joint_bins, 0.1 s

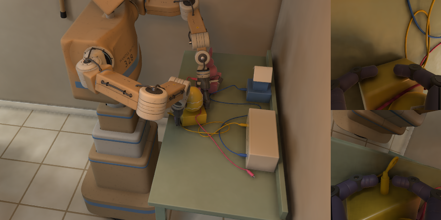R joints 98 34 -114 115 -45 10 61, 312 -114 23, -15 44 -88, -29 84 47, 19, tips 0 -19 129, 0 17 130. L joints 96 0 -111 79 -43 3 -79, 444 -61 33, 15 -44 -88, 29 -84 47, 22, tips 0 19 131, 0 -19 130. Torso joints 441. Base. Camera 480 -1168 1056, -14 71 -68, 98 18 -2

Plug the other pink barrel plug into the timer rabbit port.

128 128 128 128 128 128 128 46 128 128 128 128 128 128 128 128 128 128 128 128 128 45 128 128 128 128 128 128 128 128 128 128
